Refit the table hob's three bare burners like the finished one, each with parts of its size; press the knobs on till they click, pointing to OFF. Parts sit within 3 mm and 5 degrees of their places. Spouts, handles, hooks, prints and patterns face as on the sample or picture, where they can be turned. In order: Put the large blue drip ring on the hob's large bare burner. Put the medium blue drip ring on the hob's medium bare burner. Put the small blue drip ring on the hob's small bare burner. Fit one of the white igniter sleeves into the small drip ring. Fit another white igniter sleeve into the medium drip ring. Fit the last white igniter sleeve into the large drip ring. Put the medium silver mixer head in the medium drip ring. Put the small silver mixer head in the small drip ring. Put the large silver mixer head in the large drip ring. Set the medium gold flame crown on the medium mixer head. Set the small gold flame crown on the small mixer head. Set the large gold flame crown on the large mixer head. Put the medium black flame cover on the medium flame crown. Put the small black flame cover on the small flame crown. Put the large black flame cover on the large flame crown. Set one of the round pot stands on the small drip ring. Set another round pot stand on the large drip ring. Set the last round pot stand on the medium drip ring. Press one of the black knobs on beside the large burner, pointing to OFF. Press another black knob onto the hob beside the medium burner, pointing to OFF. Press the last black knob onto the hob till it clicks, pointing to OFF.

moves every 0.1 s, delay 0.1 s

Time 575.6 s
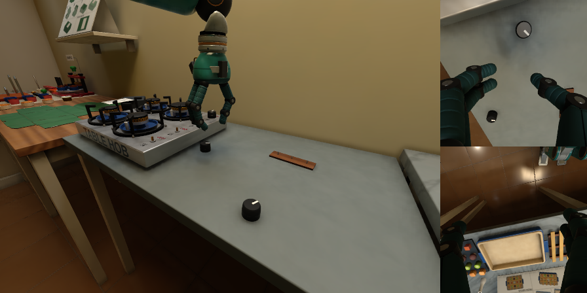C526 R599489173500600500430500571126t500425646i512574647m488574647e580465109 L495530351499600500578501562045t500532645i512469647m488469647e424457334 E545526

L518508454500499499500
L518509453
L518510453
L518511454
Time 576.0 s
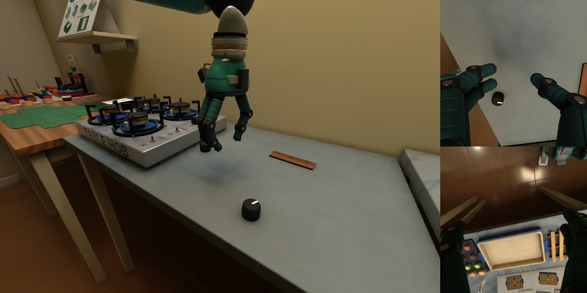C526 R599489173500600500430500571126t500425646i512574647m488574647e580465108 L503533330499600500577500563045t500532645i512469647m488469647e430460335 E545526

L518513456500499500500e529510503
L516516460e529511501
L511519471e522513500
L506520483499499499500
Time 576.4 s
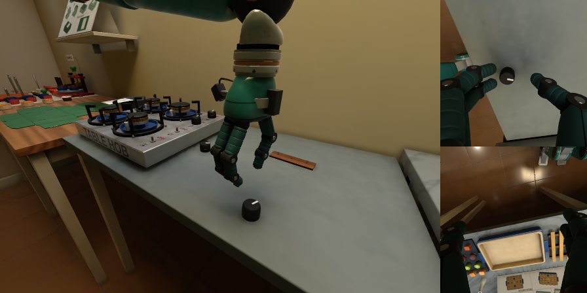C526 R599490173500600500430500571126t500425646i512574647m488574647e580465108 L511539311500600501577500564045t500532645i512469647m488469647e443465337 E545526

L503514492
hold
hold
hold
